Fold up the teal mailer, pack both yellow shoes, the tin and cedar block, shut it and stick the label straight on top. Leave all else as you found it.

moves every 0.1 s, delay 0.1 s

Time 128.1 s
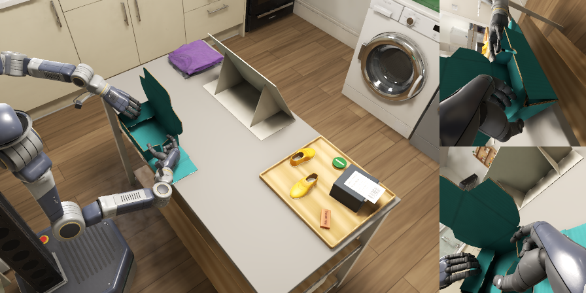C550 R442761476441504581581504558046t522505624i520587626m506544574r490540565l478540558e384745384 L409761517538585538428501569035t515476624i521422625m504429625r488433622l472431610e299717539

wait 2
R500500500500500500500 L500500500500500500500
hold
L500501501
hold
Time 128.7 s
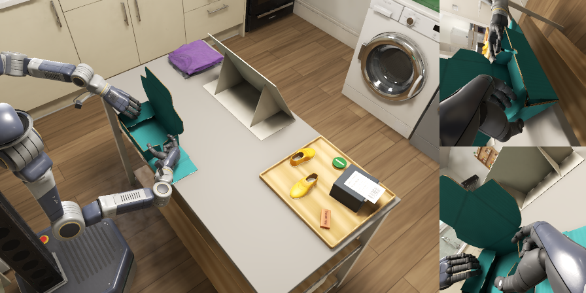C550 R443760476442504581581504558047t519503624i517588626m506544574r490540565l478540558e384745384 L409761517538585537428501569033t515476624i521424625m504431625r488433622l472431610e299717539

hold
hold
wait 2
R500509500498500501500 L498502503501499501500
R500513500497500502500 L498503504
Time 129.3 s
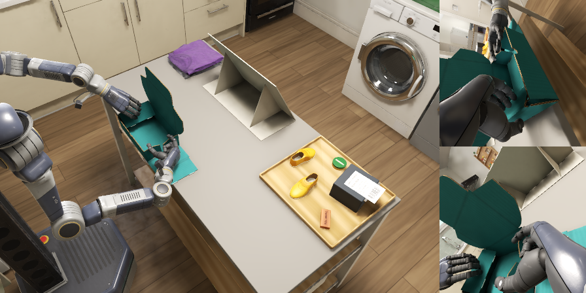C550 R443760476442504581581504558047t519503624i518588626m506544574r490540565l478540558e384745384 L409761517537585538428501569034t515476624i521423625m504431625r488433622l472431610e299717539

R499513500 L498503504
R499512501497500501500
R500511501 L499503504
hold
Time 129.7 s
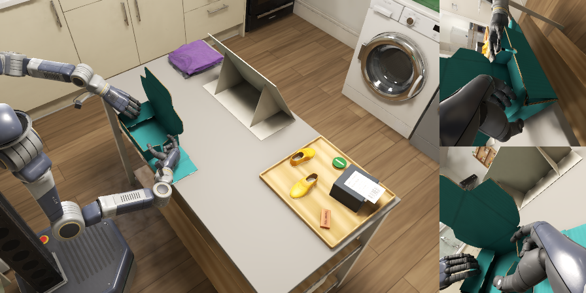C550 R443761476442505581581504558047t522504624i520587626m506544574r490540565l478540558e384745384 L409761517538585538428501569035t515476624i521423625m504430625r488433622l472431610e299717539

hold
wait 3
L503508502497499506500
L506512501493499512500
L505513503487499516500
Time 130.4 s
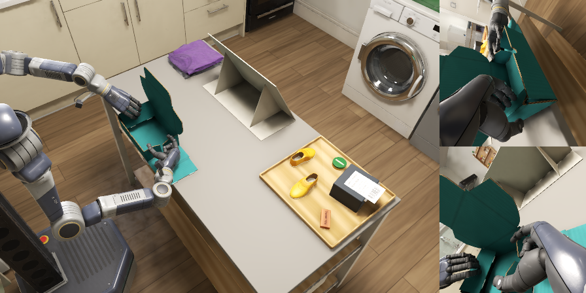C550 R442761476442505581581505558047t522504624i520587626m506544574r490540565l478540558e384745384 L409763517531589534427499569032t515476624i521427625m503430624r488433622l472431610e303715541

L504511505482501518500
L506511506479505521500
L507512506479508522500t500497500i500502500m501505500r500502499l500502500
L505513504488506515500r500502499
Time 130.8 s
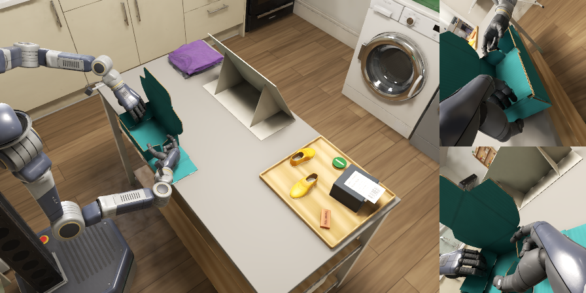C550 R443761476442505581581505558046t522504624i520586626m506544574r490540565l478540558e384745384 L411767517504600505432499574031t515475624i521428625m504430625r488431622l472431610e318710545

L502513502498502507500i500502500m500505500l500502500
L500511501r500501500
L499508501501499502500r500500501
hold
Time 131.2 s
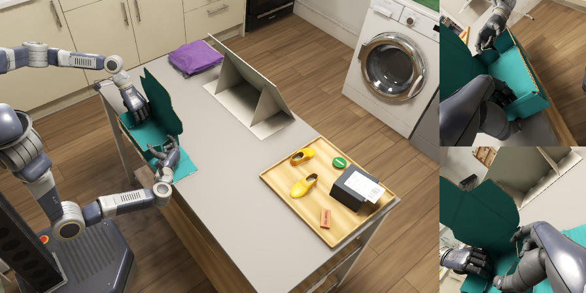C550 R443761476442505581581505558046t522504624i520586626m506544574r490540565l478540558e384745384 L411770517499600503434497575027t515473624i521430625m504432625r488432621l472433610e322710544

L499505502r500501500
Lt500501500
hold
Lt500499500
L498503503499500500500t501493498i499504499m500505499r500502500
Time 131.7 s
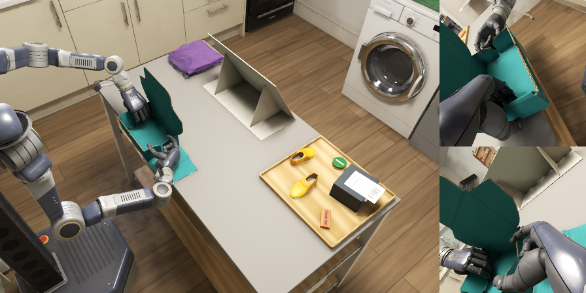C550 R443761476442505581581505558046t522504624i520586626m506544574r490540565l478540558e384745384 L411771517498600503434497575028t515474624i521430625m504432625r488431622l472433610e322710544

L498503504497500498500t501492498
L497502505496499497500t501491498i500506500m500507499l500503500
L496501505495499496500t501491498i500504500m501508499r500503499
L496501505495500496500t501491498i500506499m501510498r500505499
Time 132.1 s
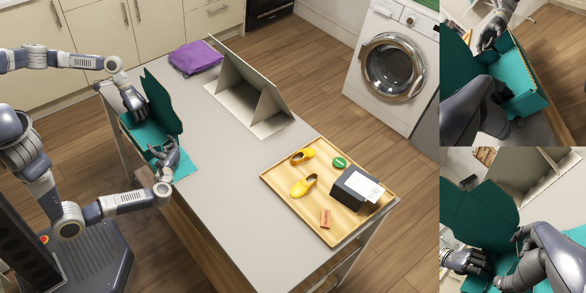C550 R443761476442505581581505558046t522504624i520586626m506544574r490540565l478540558e384745384 L411771517502600498434503575022t515469623i521433625m504432626r488431622l472433610e319713543

L496501506495500496500t501490498i500507499m501512497r500505498l501503499
L496501507495499496500t501490497i500508498m500512496l501504499
L496500507495499496500t501489497i500509498m500513496r500505499
L497500506495499495500t500487496i499510497m500513495l500503500
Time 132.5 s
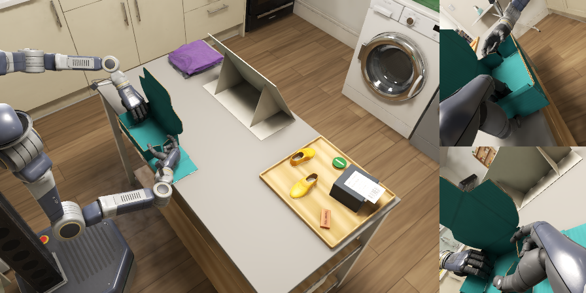C550 R443761476442505581581505558047t522504624i520588626m506544574r490540565l478540558e384745384 L410771518508599490435513575018t516467623i521435625m504434626r487433621l472434609e315716541

L498500504495499495500t500487496m501513495
L499499504t500485496i499510497r501505499
Lt501485495i500510497m501513495l501505499
Lt501484495i500511497m500514495r501506498
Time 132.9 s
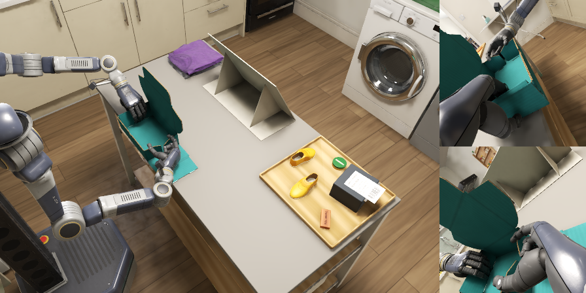C550 R443761476442505581581505558047t522504624i520588626m506544574r490540565l478540558e384745384 L410771518513598485436520574016t516466622i520436625m504435626r488434622l472434610e314718539

Lt501483494i500512496m500514494
Lt501482494m500515494
Lt501480493i500513496
Lt501479492m501515493
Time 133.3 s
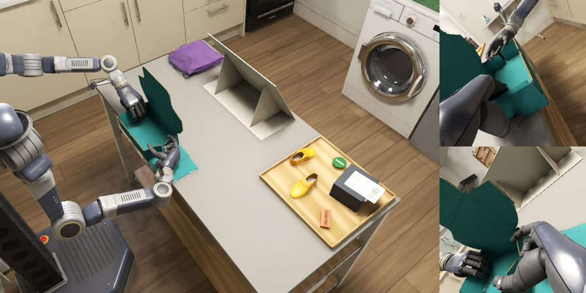C550 R443761476442505581581505558047t522504624i520588626m506544574r490540565l478540558e384745384 L410771518512598485436519574014t516466622i521437625m504436627r488435621l472434610e314718539

hold
hold
hold
L500500501505498504500i499513495m500515493e504490507
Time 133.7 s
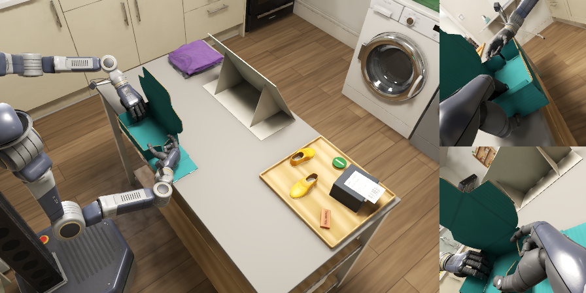C550 R443761476442505581581505558047t522504624i520588626m506544574r490540565l478540558e384745384 L410771518512598485436519574013t516465622i522438625m504437626r488435621l472434610e314718539

L501502500511499509500
L502503499514499511500
L503503499514499512500t501480492i499512495m501515493
L503505499514499512500
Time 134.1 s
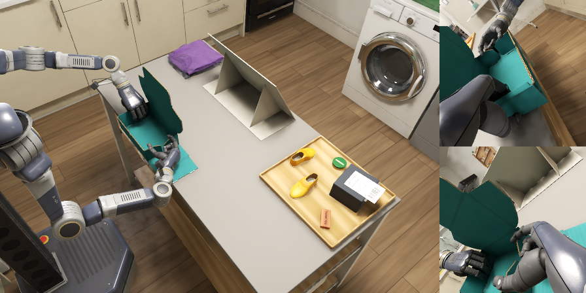C550 R443761476442505581581505558047t522504624i520588626m506544574r490540565l478540558e384745384 L409771518499600501434499575009t516464622i521441624m503439625r488438620l473438609e321710544

L502506499514499512500e527478506
L502507499513499511500t501478491i499509497m501512495
L502508500512500509500
L501509500509500507500i500506498
